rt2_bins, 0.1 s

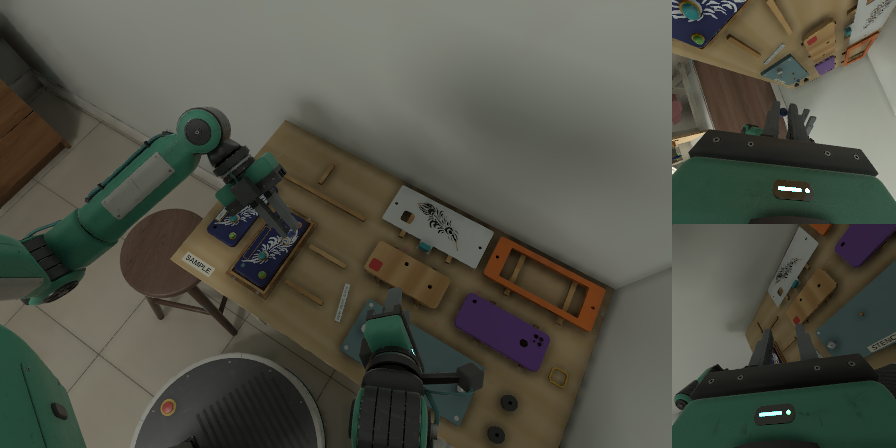R 513 -1 191, 56 53 -64, -6 -74 -67, 34. L 440 219 167, 18 -81 -55, 87 -13 48, 13. Base. Camera 365 -61 804, 21 34 -91, 84 -55 -1

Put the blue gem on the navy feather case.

0 138 116 125 112 132 116 177 127 131 123 144 119 118 235 128 128 128
